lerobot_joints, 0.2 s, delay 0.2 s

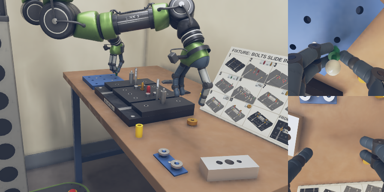R joints 30 -7 109 -32 -78 -127, 381 -460 173, 0 -1 -100, -12 99 -1, 73, tips 0 -46 146, 12 44 147, -12 45 147. L joints 2 -11 96 -23 -51 -142, 447 266 72, 1 0 -100, 86 51 1, 8, tips 0 13 145, 12 -12 146, -12 -12 146. Torso joints 795. Base. Camera -77 -1020 413, 45 83 -33, 88 -46 5
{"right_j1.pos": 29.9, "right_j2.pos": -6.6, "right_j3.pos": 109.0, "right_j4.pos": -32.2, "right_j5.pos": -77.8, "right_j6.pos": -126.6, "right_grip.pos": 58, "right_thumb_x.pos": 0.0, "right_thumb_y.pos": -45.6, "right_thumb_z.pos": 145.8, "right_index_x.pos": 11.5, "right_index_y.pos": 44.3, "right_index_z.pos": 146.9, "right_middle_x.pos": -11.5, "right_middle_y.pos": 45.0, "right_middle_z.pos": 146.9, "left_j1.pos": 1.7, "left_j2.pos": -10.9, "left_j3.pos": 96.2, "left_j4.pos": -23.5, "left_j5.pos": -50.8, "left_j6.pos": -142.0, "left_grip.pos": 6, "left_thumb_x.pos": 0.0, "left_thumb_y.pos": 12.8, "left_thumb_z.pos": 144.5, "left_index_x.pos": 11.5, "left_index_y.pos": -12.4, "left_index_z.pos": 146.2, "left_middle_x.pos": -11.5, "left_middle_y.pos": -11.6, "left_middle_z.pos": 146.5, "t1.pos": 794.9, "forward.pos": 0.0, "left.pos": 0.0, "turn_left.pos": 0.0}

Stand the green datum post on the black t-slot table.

{"right_j1.pos": 29.9, "right_j2.pos": -6.6, "right_j3.pos": 109.0, "right_j4.pos": -32.2, "right_j5.pos": -77.8, "right_j6.pos": -126.6, "right_grip.pos": 58, "right_thumb_x.pos": 0.0, "right_thumb_y.pos": -45.8, "right_thumb_z.pos": 145.8, "right_index_x.pos": 11.5, "right_index_y.pos": 44.7, "right_index_z.pos": 146.9, "right_middle_x.pos": -11.5, "right_middle_y.pos": 45.3, "right_middle_z.pos": 146.9, "left_j1.pos": -10.3, "left_j2.pos": -10.0, "left_j3.pos": 100.9, "left_j4.pos": -30.6, "left_j5.pos": -63.9, "left_j6.pos": -127.2, "left_grip.pos": 0, "left_thumb_x.pos": 0.0, "left_thumb_y.pos": 5.2, "left_thumb_z.pos": 141.4, "left_index_x.pos": 11.5, "left_index_y.pos": -5.6, "left_index_z.pos": 144.0, "left_middle_x.pos": -11.5, "left_middle_y.pos": -4.0, "left_middle_z.pos": 143.7, "t1.pos": 794.9, "forward.pos": 0.0, "left.pos": -0.1, "turn_left.pos": 0.0}
